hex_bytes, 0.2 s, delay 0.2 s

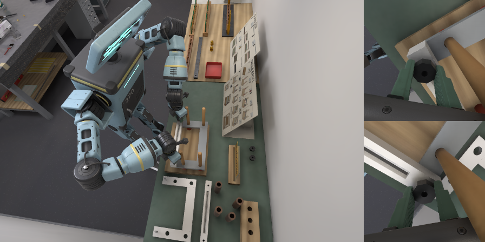R -135 942 348, 0 100 0, 64 0 -77, 29. L -103 943 596, 0 100 0, 64 0 -77, 29. Base. Camera 1084, -8 85 52, 100 9 0

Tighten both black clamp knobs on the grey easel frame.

7FD7FC8008017FBCDAFFF8037FB800802802CD9FFF800800800
